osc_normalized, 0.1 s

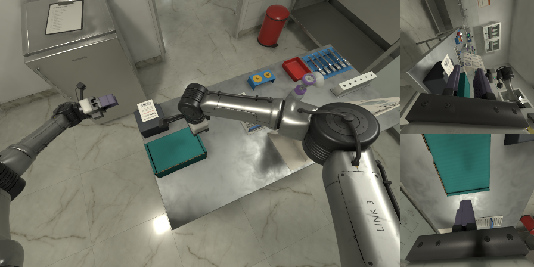R 485 90 181, 0 0 -100, 79 61 -1, 0. L 549 452 153, 60 -80 0, -34 -26 90, 30. Base. Head 13 66. Camera 218 13 768, 39 9 -91, 22 -98 0

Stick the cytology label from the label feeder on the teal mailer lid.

[0.001, 0.000, -0.029, 0.000, 0.000, 0.000, 0.97, 0.001, 0.000, -0.028, 0.000, 0.000, 0.000, 0.36, 0.000, 0.000, 0.000, 0.000, 0.000]
